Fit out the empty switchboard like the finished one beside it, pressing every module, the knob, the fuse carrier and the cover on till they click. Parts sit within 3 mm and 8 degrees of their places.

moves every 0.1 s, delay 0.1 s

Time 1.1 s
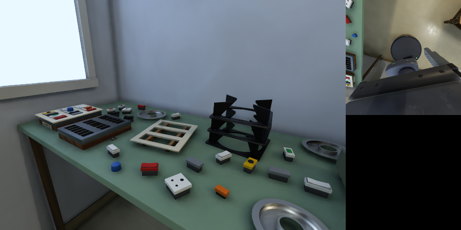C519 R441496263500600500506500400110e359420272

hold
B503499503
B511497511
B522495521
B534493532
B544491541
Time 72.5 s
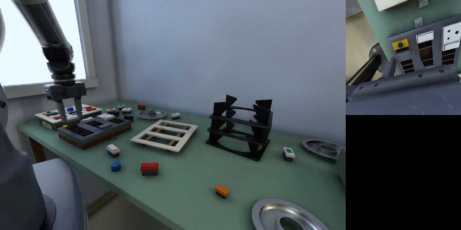C519 R412555393501600500555500584044e429436335

R499507500
R500507499
R500509499
R500510500
R500512500
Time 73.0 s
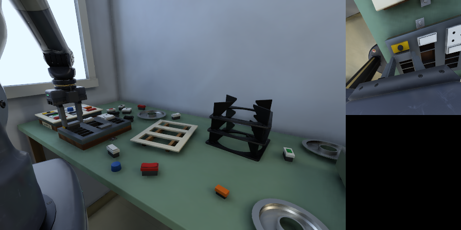C519 R411560393501600500555500584044e428438337

R501513499
R501517499
R501520499
R501516499
hold
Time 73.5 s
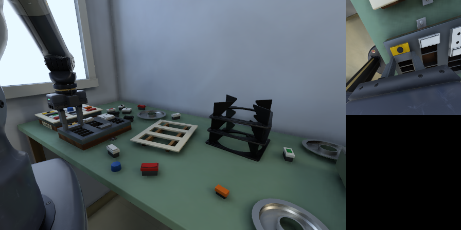C519 R411563393501600500555499584044e427440340

hold
R501507499
R501500499
R501498499
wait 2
R501498499500500500510
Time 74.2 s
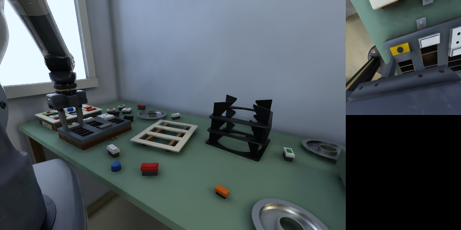C519 R411563393501600500555499584044e427440339

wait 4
R500500499
hold
hold
R501491500500501500509
R503483502500504500500
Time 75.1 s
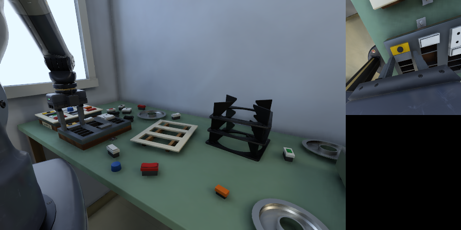C519 R411562393501600500555499584054e427439339

R513478513500511500500
R524479525500519501500
R533484534500524501500
R537490538500526500500
R538495541500527499500
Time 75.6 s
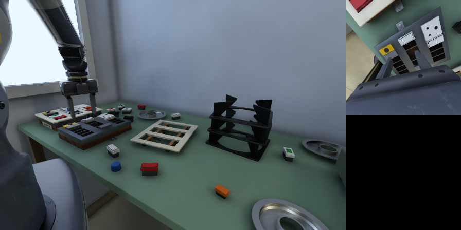C519 R420553403500600500574500567063e433439340

R539500542500527500500
R540504542500527500500
R539507541500526500500
R534512537501525500500
R529516531501522499500
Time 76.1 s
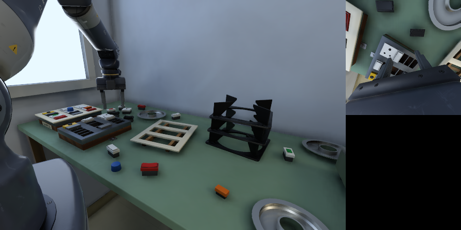C519 R442553426500600499598500522063e443451354

R520518520501517499500
R510516510501511500500
R504509503501506500500
hold
R499499499
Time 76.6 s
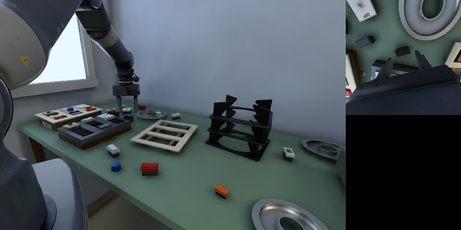C519 R451562436500600500600500494063e447462362

hold
hold
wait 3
R499499499
hold
hold
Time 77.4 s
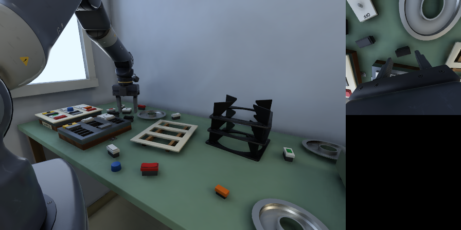C519 R451562436500600500600500494063e447462362

hold
R500502499
R500506499
R500508500
R500508500
R500508499
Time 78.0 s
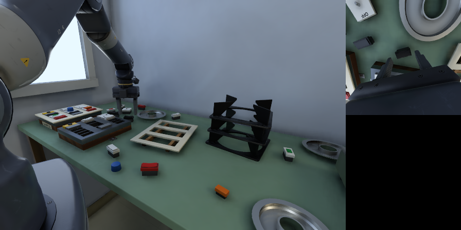C519 R451565437500600500600500494063e447463363

R501507499
R501507499
R500507499
hold
R500501499
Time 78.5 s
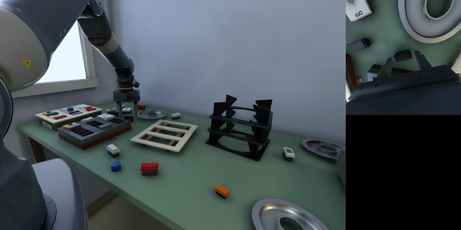C519 R451569437500600500600500494063e447465364

hold
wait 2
R500499499500500500469
hold
R500499500
hold
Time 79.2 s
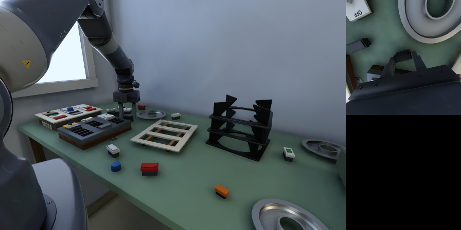C519 R451569437500600500600500494045e447465364

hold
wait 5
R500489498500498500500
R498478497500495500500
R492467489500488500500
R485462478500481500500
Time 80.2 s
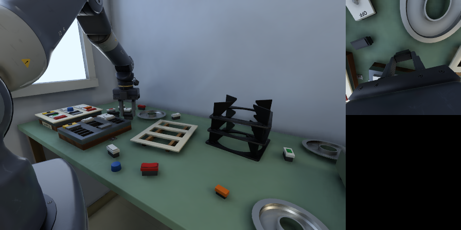C519 R451565437500600500600500497044e447463363

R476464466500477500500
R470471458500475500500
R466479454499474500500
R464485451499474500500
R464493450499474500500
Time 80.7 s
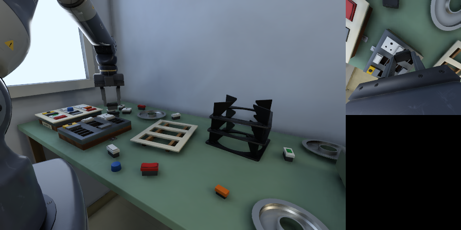C519 R437548419501600500592499539044e440443346

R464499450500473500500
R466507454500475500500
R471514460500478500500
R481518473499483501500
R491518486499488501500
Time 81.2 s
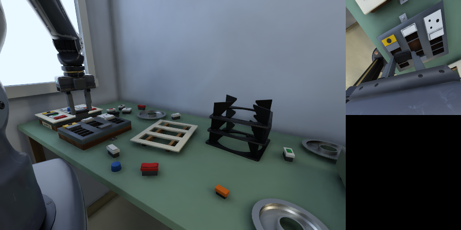C519 R418549394501600501564499577044e432433332

R497511495500494500500
hold
hold
R501500499
hold
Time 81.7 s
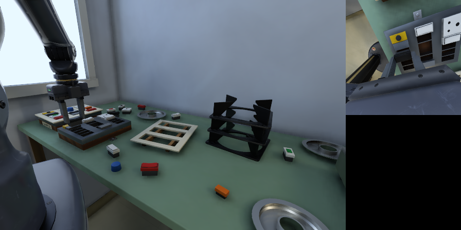C519 R416554390501600500555499584044e431434333

hold
hold
hold
hold
hold
R501499500
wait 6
R501503499
R501507499
